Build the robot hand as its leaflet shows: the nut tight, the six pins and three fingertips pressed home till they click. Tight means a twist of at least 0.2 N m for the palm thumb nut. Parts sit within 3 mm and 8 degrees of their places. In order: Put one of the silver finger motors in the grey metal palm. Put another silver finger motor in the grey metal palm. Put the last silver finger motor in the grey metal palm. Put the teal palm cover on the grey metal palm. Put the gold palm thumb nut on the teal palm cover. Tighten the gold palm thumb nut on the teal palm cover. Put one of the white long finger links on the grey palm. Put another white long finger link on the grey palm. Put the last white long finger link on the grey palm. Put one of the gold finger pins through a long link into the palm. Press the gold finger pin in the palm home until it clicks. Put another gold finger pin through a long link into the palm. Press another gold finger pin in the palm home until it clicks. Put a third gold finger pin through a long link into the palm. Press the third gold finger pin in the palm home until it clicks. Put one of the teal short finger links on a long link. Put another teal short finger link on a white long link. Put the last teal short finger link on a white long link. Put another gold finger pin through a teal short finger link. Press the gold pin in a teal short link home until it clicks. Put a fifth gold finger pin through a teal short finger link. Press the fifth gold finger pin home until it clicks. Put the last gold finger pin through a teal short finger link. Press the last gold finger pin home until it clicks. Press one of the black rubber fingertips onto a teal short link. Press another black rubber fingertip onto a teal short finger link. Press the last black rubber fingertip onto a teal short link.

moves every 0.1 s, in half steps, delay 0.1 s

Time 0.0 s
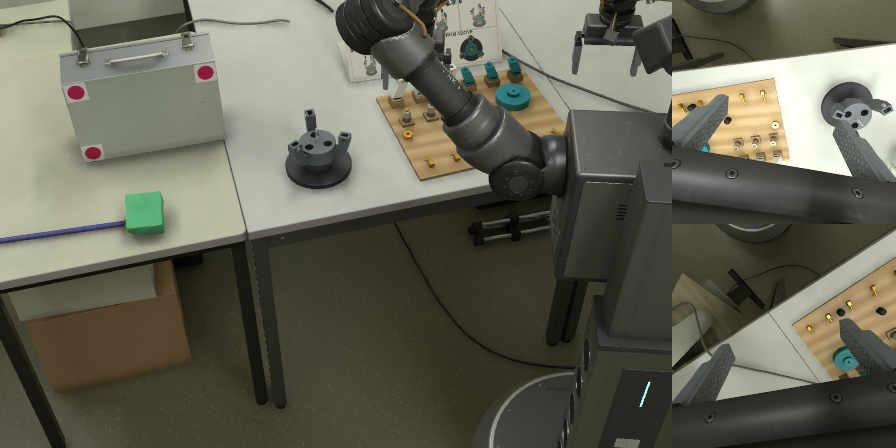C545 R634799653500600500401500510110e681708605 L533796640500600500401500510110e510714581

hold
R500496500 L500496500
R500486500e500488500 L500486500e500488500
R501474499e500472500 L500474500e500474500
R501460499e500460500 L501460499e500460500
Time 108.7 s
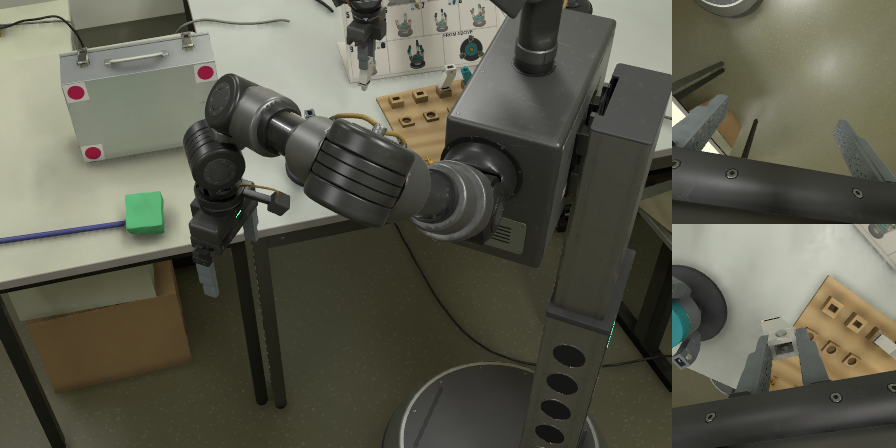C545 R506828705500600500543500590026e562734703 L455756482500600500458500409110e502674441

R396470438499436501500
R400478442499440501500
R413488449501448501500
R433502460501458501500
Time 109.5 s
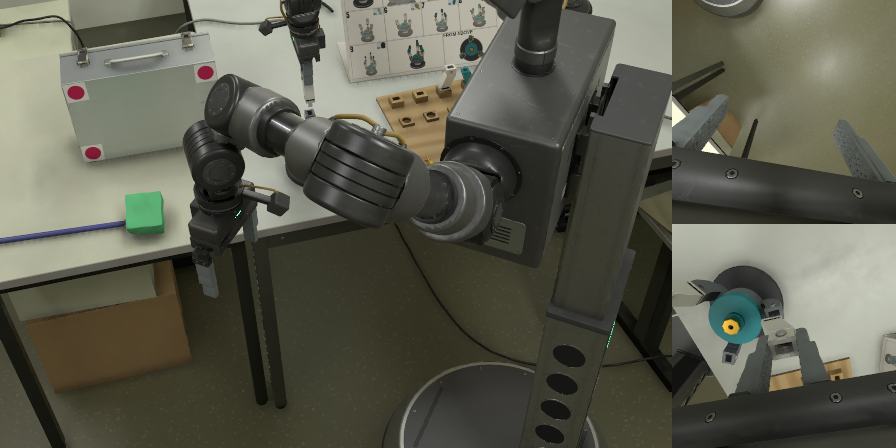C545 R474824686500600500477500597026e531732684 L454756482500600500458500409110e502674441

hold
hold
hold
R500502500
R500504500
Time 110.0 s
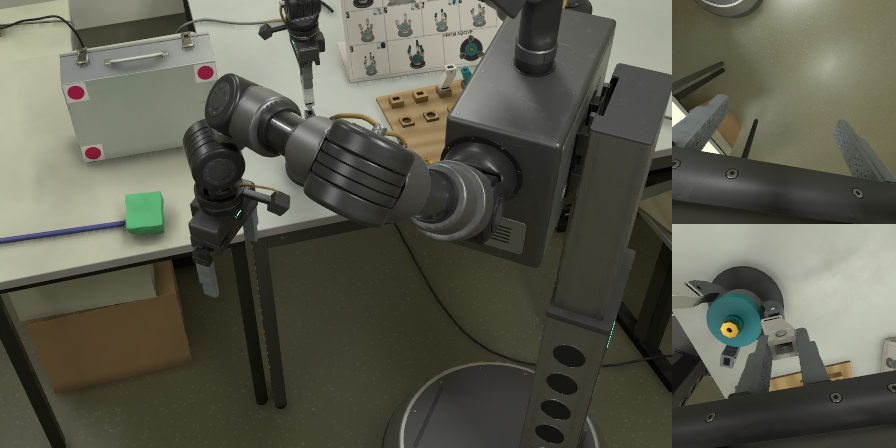C545 R474826686500600500476500597026e531733683 L455756482500600500458500409110e502674441

R500508500
R501510499500498500500
R501510499
R500510500
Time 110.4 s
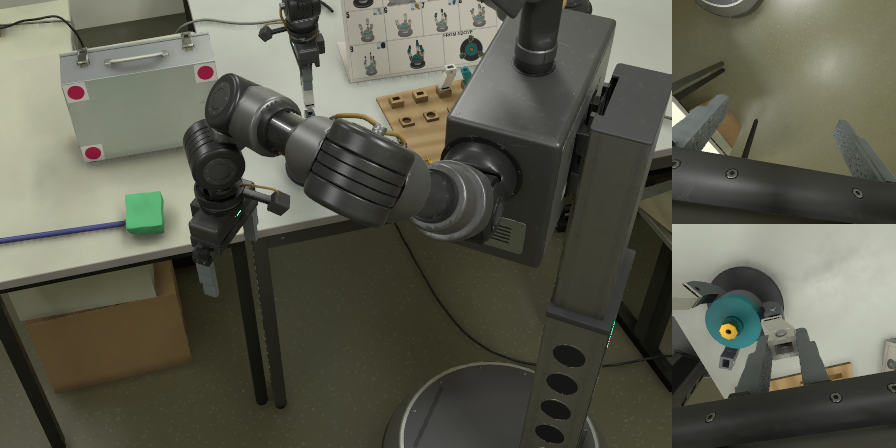C545 R474827686500600500476500597026e530734683 L455756482500600500458500409110e502674441

R500510500
R500510500
R500510500
R500512500
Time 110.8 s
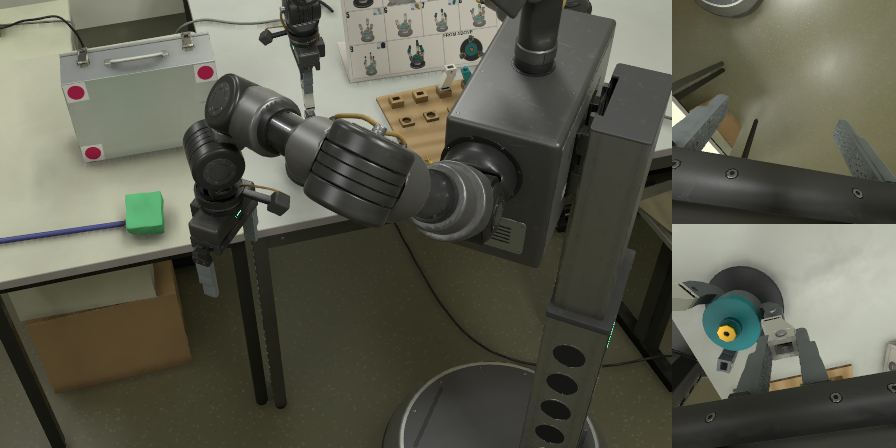C545 R474830686500600500475500597026e530735683 L455756482500600500458500409110e502674441

R500510500
R500510500
R500510500
R500510500
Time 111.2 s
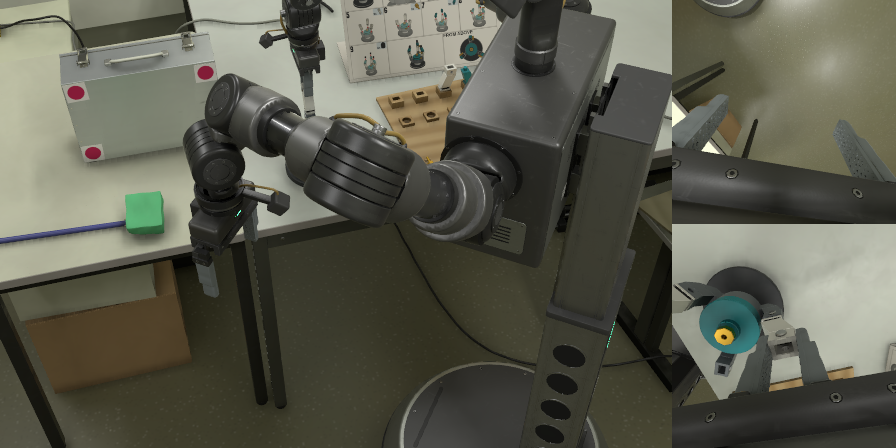C545 R474832686500600500476500597026e530737683 L455756482500600500458500409110e502674441

R500506500
hold
hold
R500502500500500500516
hold
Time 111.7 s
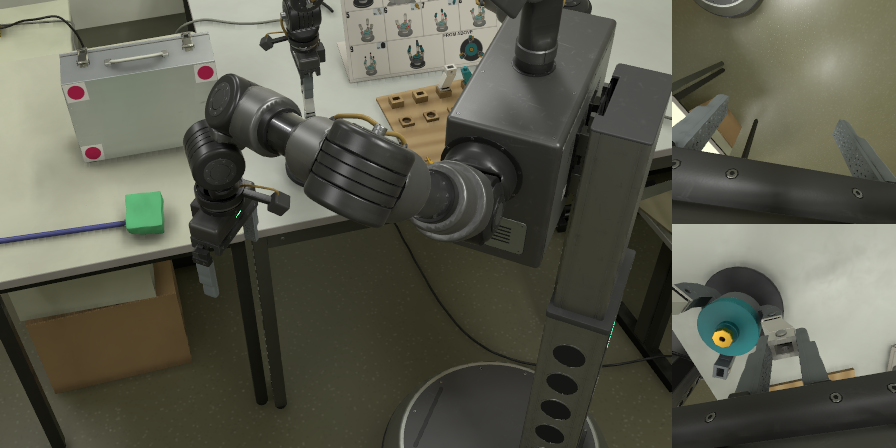C545 R474833686500600500475500597026e530737683 L455756482500600500458500409110e502674441

hold
hold
hold
hold
R501488499e503484503
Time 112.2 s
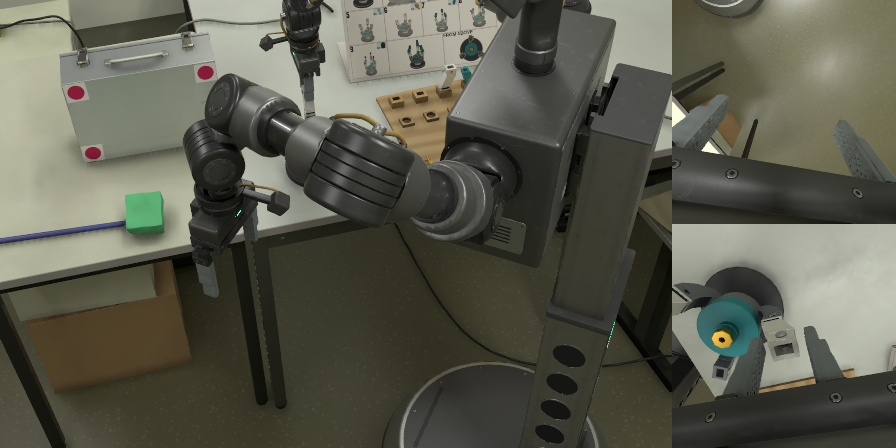C545 R474833686500600500475500597042e530738683 L455756482500600500458500409110e502674441

R501476499
R503458503500502500500
R509448506500504500500
R527450515500512500500
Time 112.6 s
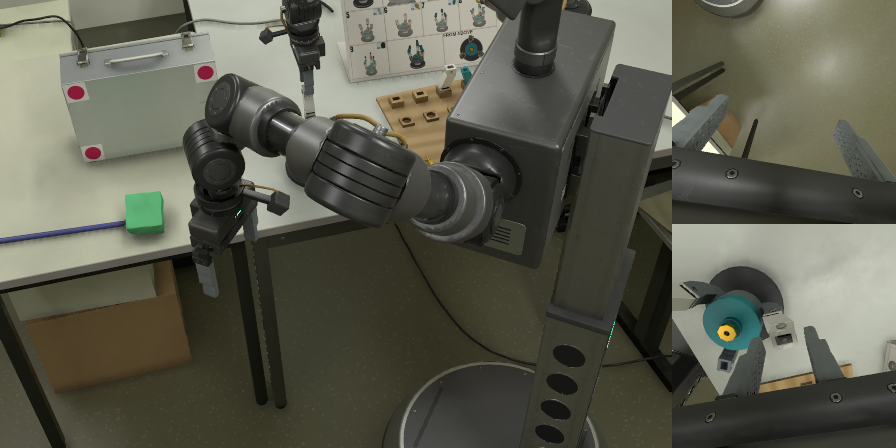C545 R474829686500600500476500597042e530734683 L455756482500600500458500409110e503674442

R546460525500522500500
R571482538500536500500
R591504549500546500500
R606520558499552499500
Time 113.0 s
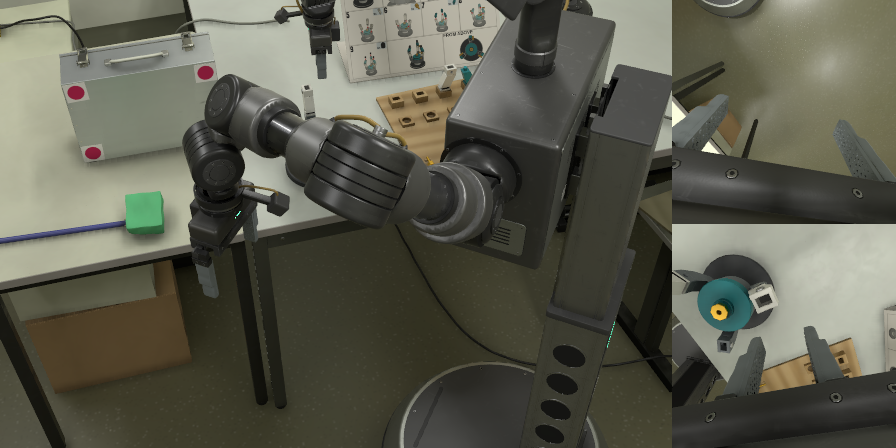C545 R485821692499600501495499600042e540728690 L454756482500600500458500409110e502674442

R609524557499552499500
R609526557500554500500
R611526557500556500500
R611528557500554500500e601518534
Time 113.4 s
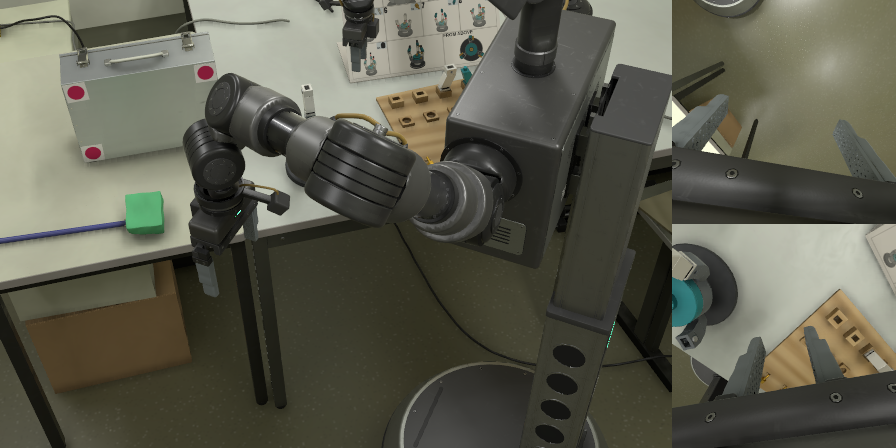C545 R505825703499600500528500596042e561732702 L455756482500600500458500409110e502674442

R613528559500554500500e602512526
R611526560500554500500e602514521
R611526560500556500500e602522515
R609524557500554500500
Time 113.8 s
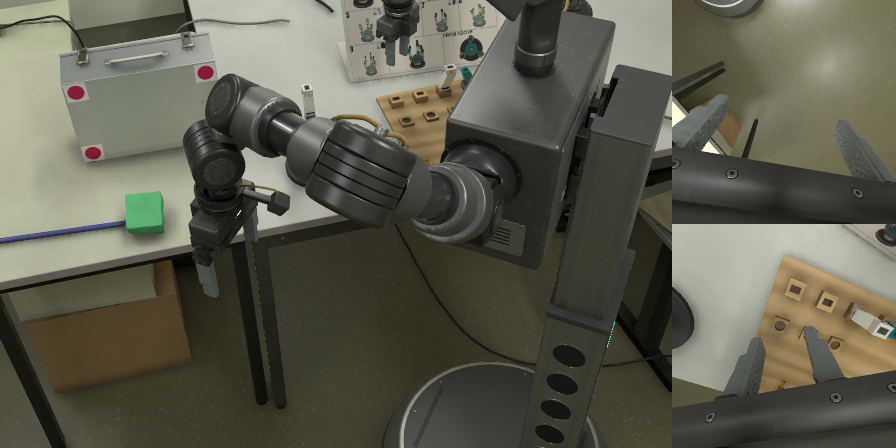C545 R530832716499600500567500575042e583736708 L455756482500600500458500409110e503674442

R611528557500554500500
R606530555499552499500
R594534552501548499500
R573536540501536499500
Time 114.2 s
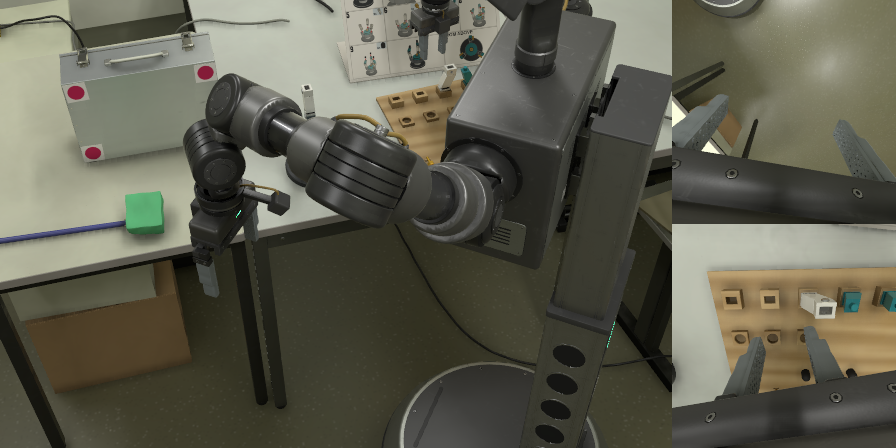C545 R552838727500600500590500544042e602740709 L455756482500600500458500409110e503674442

R551534527501526499500
R530530515500514500500
R513524507500506500500
hold
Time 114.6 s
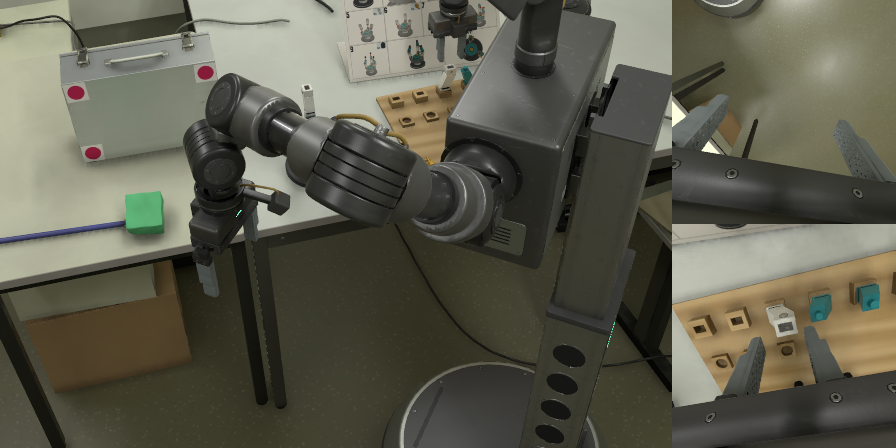C545 R562844732500600500596500529042e609744708 L455756482500600500458500409110e503674442

R500504500
hold
hold
R500510500
R500522500
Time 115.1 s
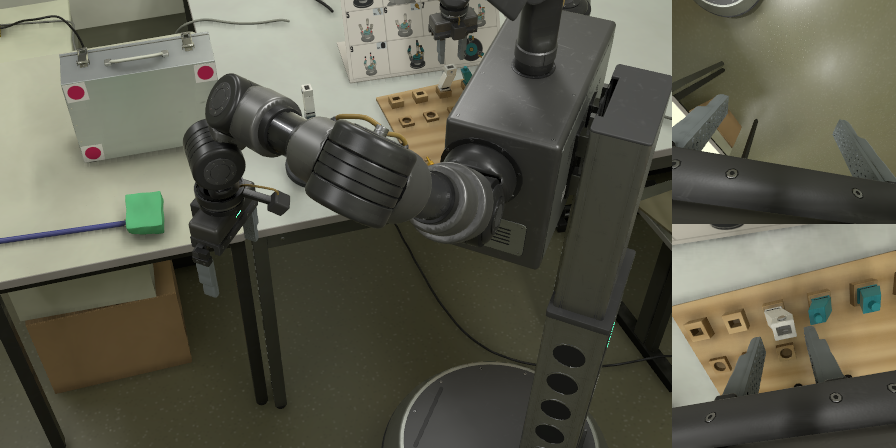C545 R562846733500600500596500529042e608744708 L455756482500600500458500409110e503674442

R500534500
R499540501
R499536501
R500524500
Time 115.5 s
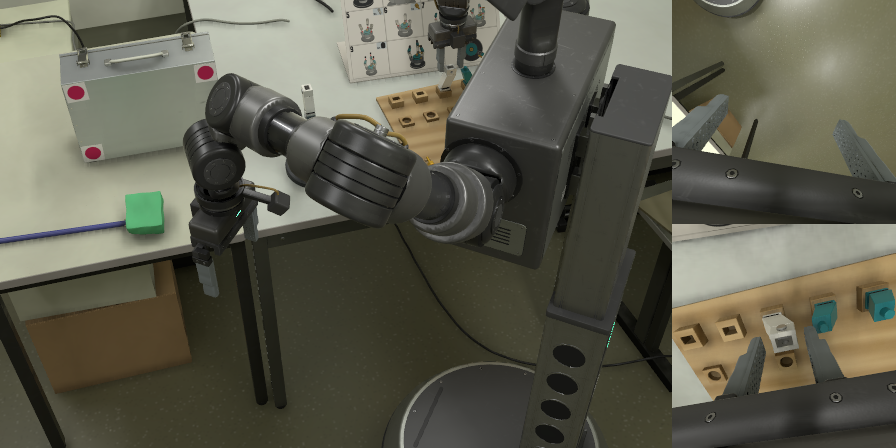C545 R562853733500600500596500529042e606746708 L455756482500600500458500409110e503674442

R503510500501502501500
hold
hold
R500500500500500500460
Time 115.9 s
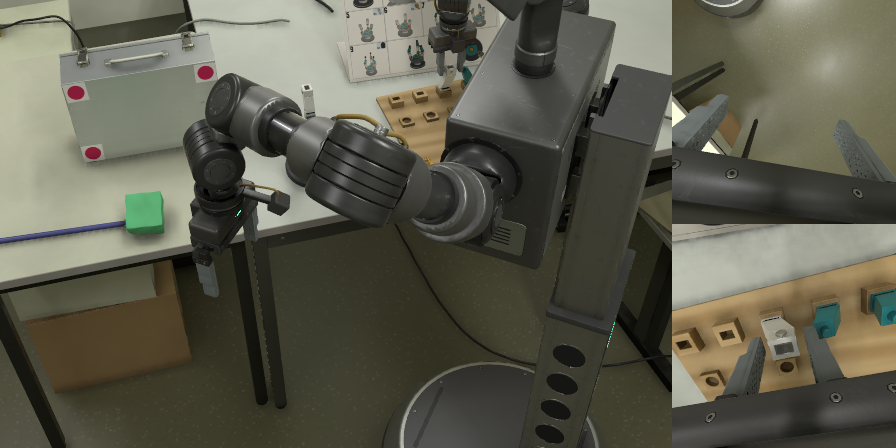C545 R562855733500600501596500528042e605748708 L455756482500600500458500409110e503674442

R500500500500500500460
R500500500500500500460
R500500500
R500500500500500500473
hold
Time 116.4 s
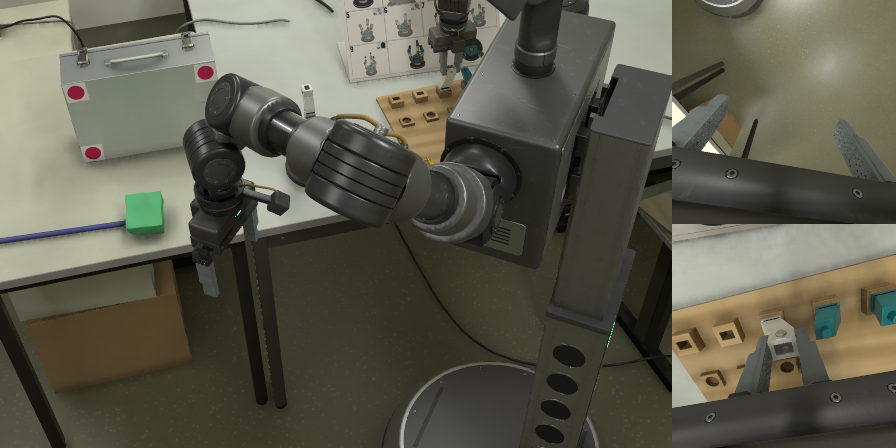C545 R562855733500600501596500528026e605748708 L455756482500600500458500409110e503674442

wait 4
R500490500
R500476500
R497458497
R493442493500502500500
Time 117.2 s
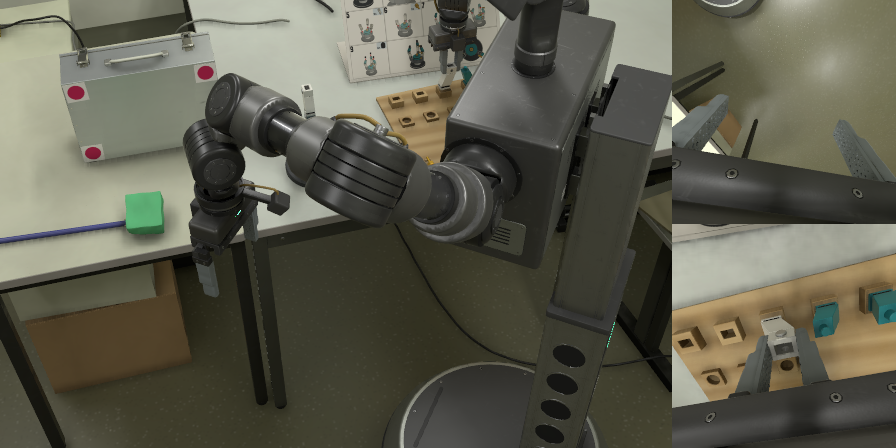C545 R562854733500600501596500528026e606747708 L455756482500600500458500409110e503674442

R481436479500504500500
R470438462499508499500
R449450443499512499500
R435460426499516499500
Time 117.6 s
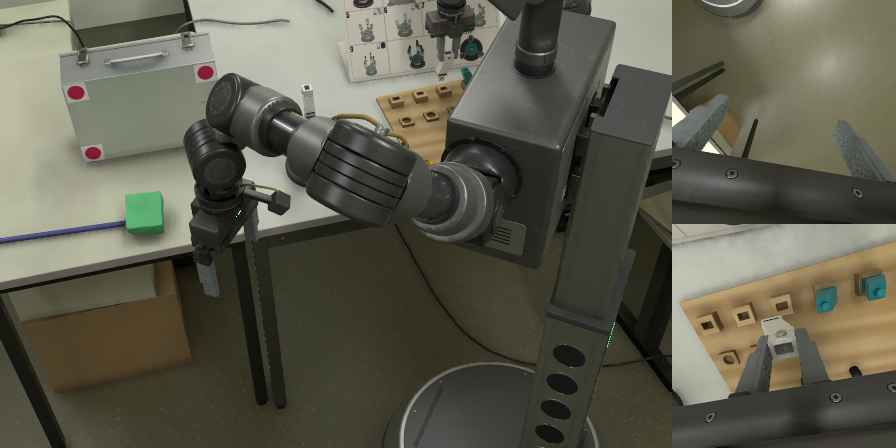C545 R559841729500600501597500525026e609743708 L455756482500600500458500409110e503674442

R425470414500520500500e446484504 Le499500501
R421472409500520500500e435482504
R419474408500520500500e422484500
R421474407499520499500
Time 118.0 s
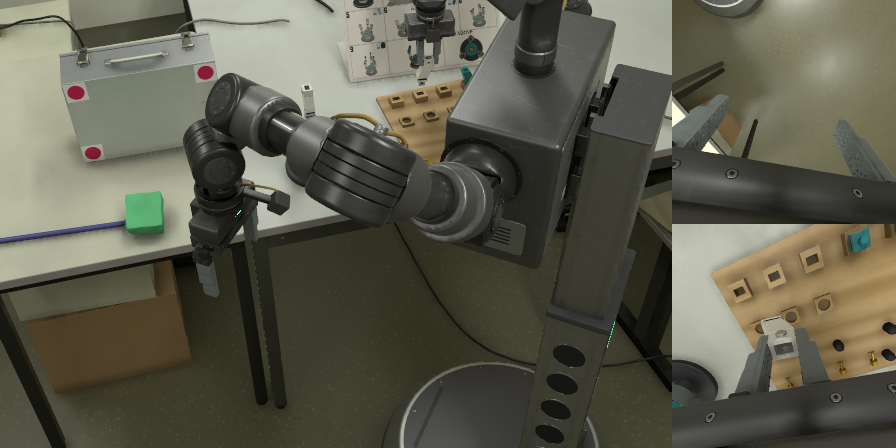C545 R546834715500600501599500514026e599740709 L455756482500600500458500409110e503674442

R418474407500522500500
R418474407500522500500e405484489
R416474405499522501500e395468479
R419472405499520501500e392464471
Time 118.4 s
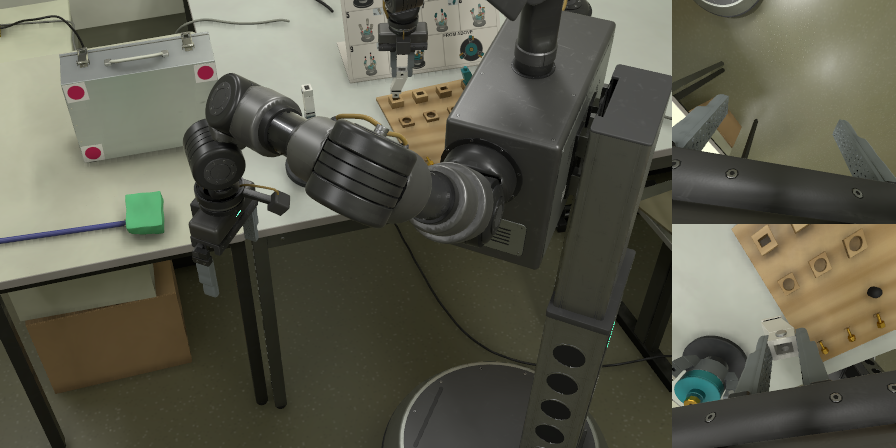C545 R527828693500600501600500497026e581737708 L455756482500600500458500409110e503674442

R421474407500520500500e393458464
R422476408500520500500e393464455
R426482415500520500500e403474454
R434490425500518500500
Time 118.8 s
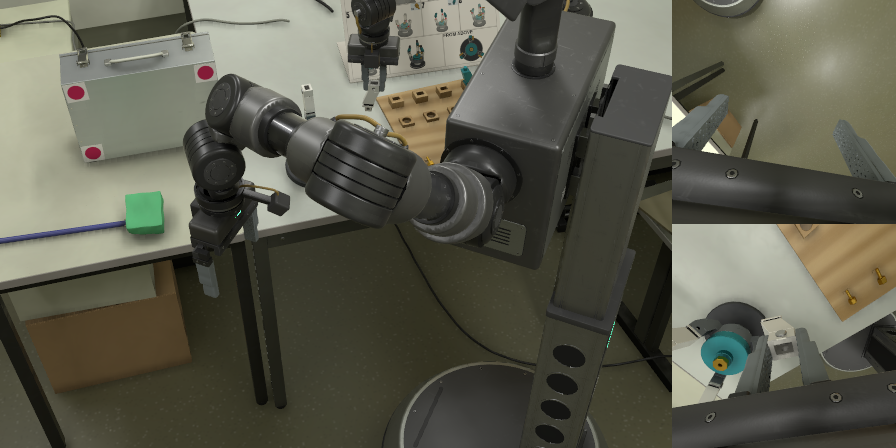C545 R511823674500600501599500483026e559729701 L455756482500600500458500409110e503674442

R448506442500514500500
R465516458499508501500
R484522479499504501500
R493520493
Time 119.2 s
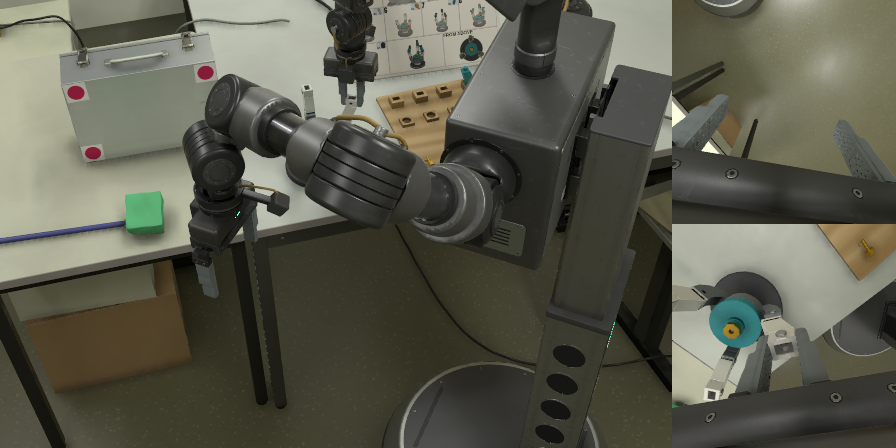C545 R499823662501600501596500473026e544729693 L454756482500600500458500409110e503674442

R499512499
R500504500
hold
hold
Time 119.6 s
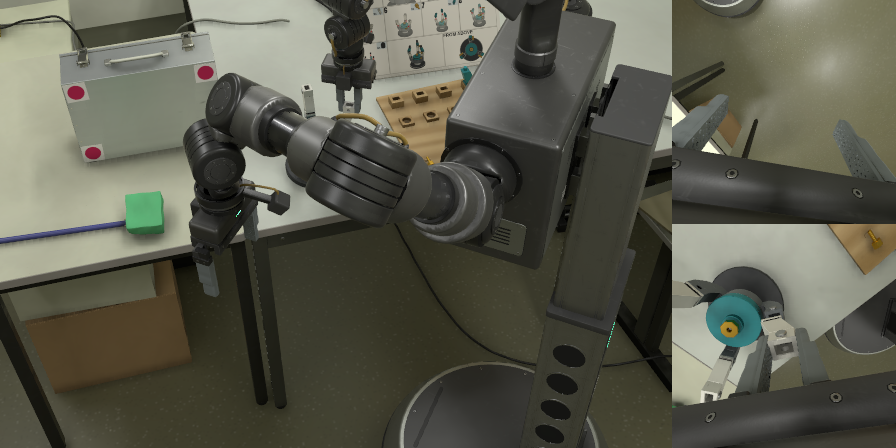C545 R499826661500600501596500472026e543732692 L455756482500600500458500409110e503674442

hold
R501504501
R500508503
R499510501
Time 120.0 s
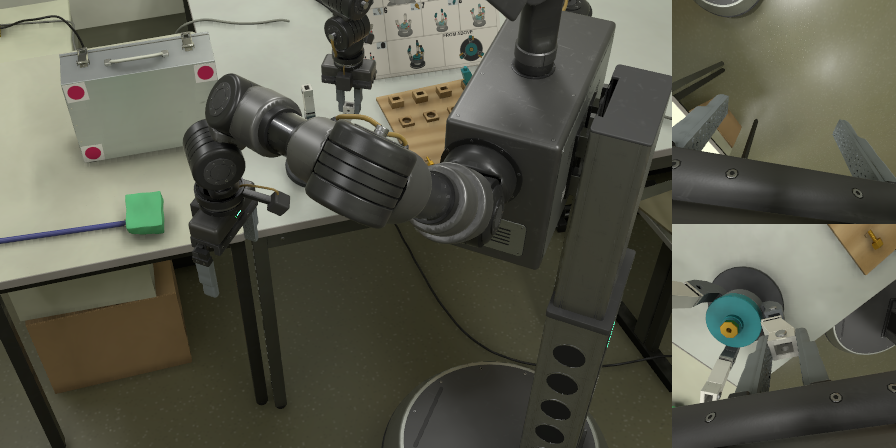C545 R499826661500600501596500473026e543732693 L455756482500600500458500409110e503674442

R500510500
R501510499
R500510500
R500510500
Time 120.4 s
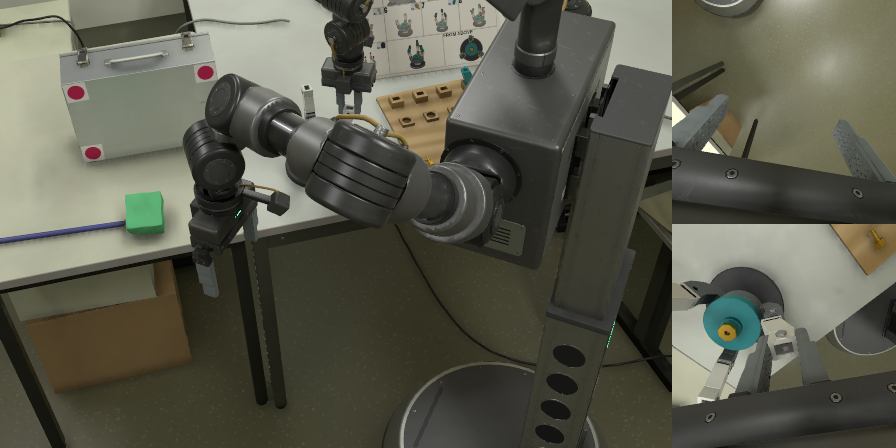C545 R499829661500600501596500473026e542733693 L455756482500600500458500409110e503674442

R500510500
R500512500
R500512500
R500510500
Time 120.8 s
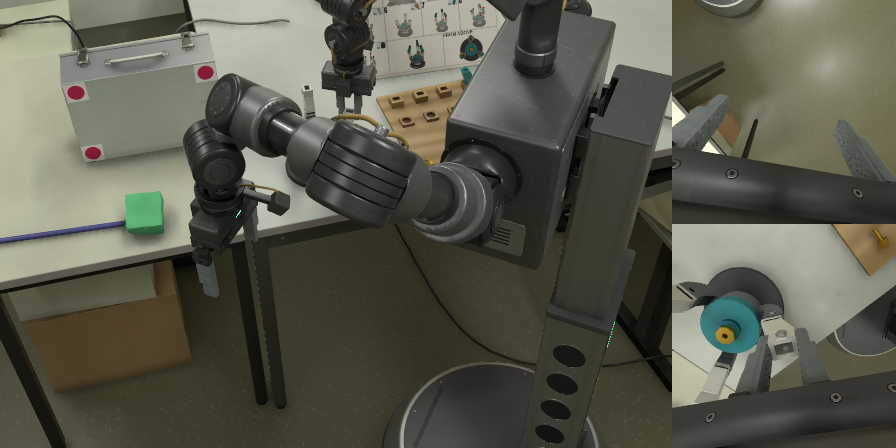C545 R499831661500600501596500473026e542735692 L455756482500600500458500409110e503674442

R500510500
R500508500
R500506500
hold
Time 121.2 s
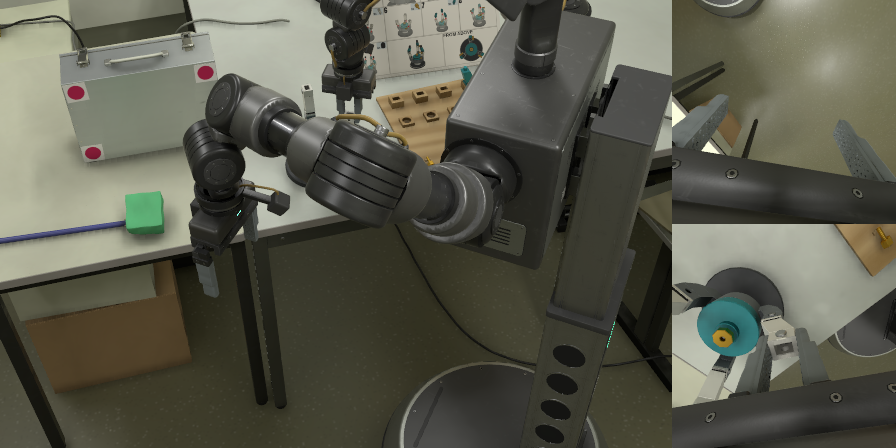C545 R499833661500600501596500472026e542736692 L455756482500600500458500409110e503674442

hold
R500502500500500500516
hold
hold
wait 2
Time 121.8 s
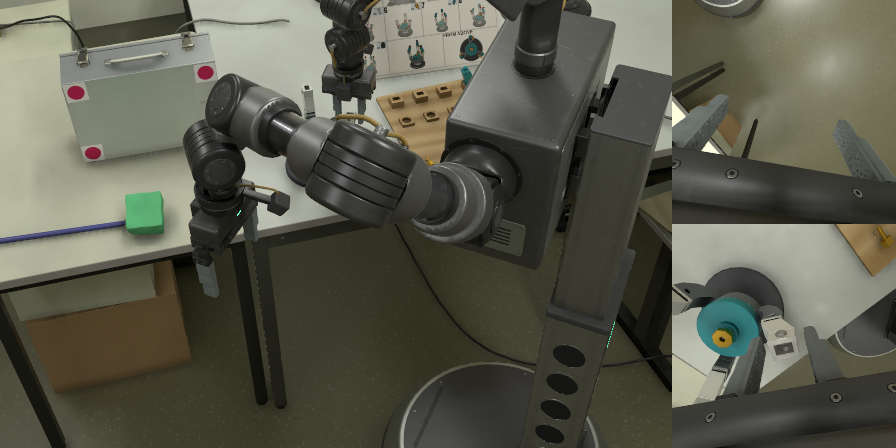C545 R498833661500600501596500472042e542737692 L455756482500600500458500409110e503674442

hold
R501490501
R501476501
R503458500
R510448498500498500500
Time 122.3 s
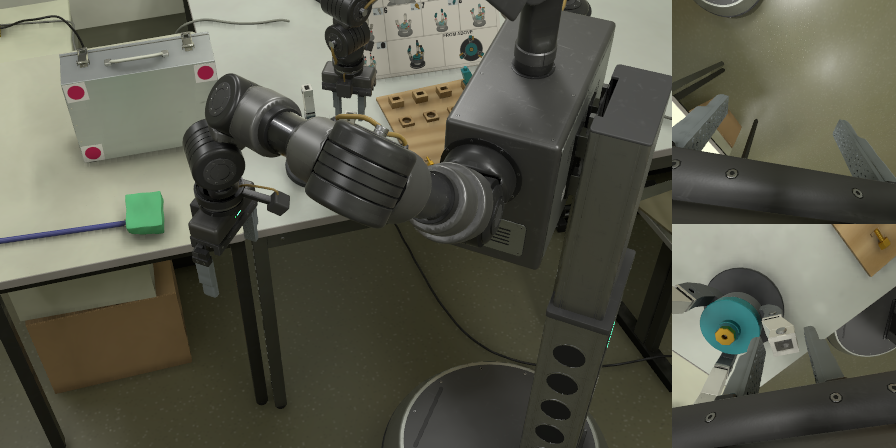C545 R499830661500600501596500473042e542735693 L454756482500600500458500409110e503674442

R528452499500490500500
R547468501499482499494e536468518
R572500503499476499500e546494527
R589530503499470499500e551518530
